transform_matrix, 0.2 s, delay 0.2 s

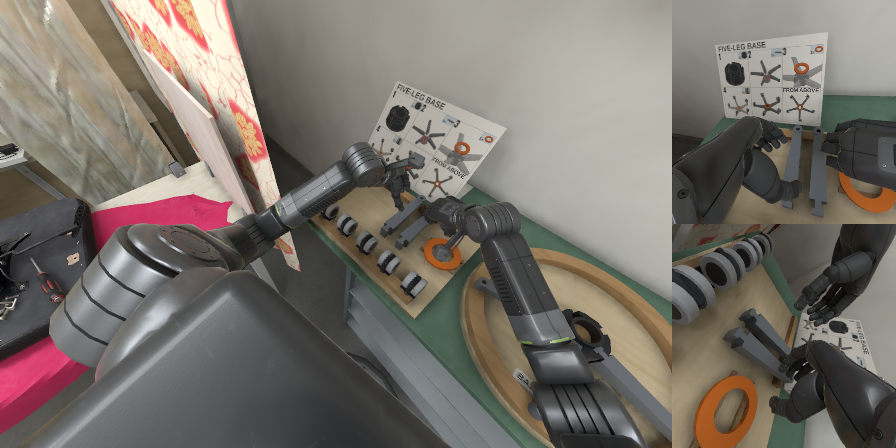R 544 75 114, 40 -13 -91, 30 95 0, 38, tips 15 21 124, 21 74 125, 4 74 125, -12 74 122, -27 76 109. L 527 195 167, 16 -43 -89, -94 -34 0, 60, tips 15 -9 124, 21 -85 126, 4 -84 125, -12 -85 122, -28 -87 109. Base. Head 39 52. Camera 56 51 651, 46 38 -80, 63 -78 -1
right matrix: -0.864 0.301 0.404 0.544 0.273 0.954 -0.127 0.075 -0.424 0.001 -0.906 0.114; gripper: 0.038; thumb: 0.015 0.021 0.124; index: 0.021 0.074 0.125; middle: 0.004 0.074 0.125; ring: -0.012 0.074 0.122; little: -0.027 0.076 0.109
left matrix: 0.302 -0.940 0.159 0.527 -0.837 -0.341 -0.429 0.195 0.457 -0.004 -0.889 0.167; gripper: 0.060; thumb: 0.015 -0.009 0.124; index: 0.021 -0.085 0.126; middle: 0.004 -0.084 0.125; ring: -0.012 -0.085 0.122; little: -0.028 -0.087 0.109
base: 0.000 0.000 0.000
head: 0.681 0.914

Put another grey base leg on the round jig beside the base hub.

right matrix: -0.864 0.301 0.404 0.544 0.274 0.954 -0.125 0.074 -0.423 0.003 -0.906 0.113; gripper: 0.039; thumb: 0.015 0.020 0.124; index: 0.021 0.074 0.126
left matrix: 0.302 -0.940 0.159 0.527 -0.837 -0.341 -0.427 0.194 0.456 -0.005 -0.890 0.167; thumb: 0.016 -0.010 0.124; middle: 0.004 -0.084 0.126
base: -0.001 0.035 0.160
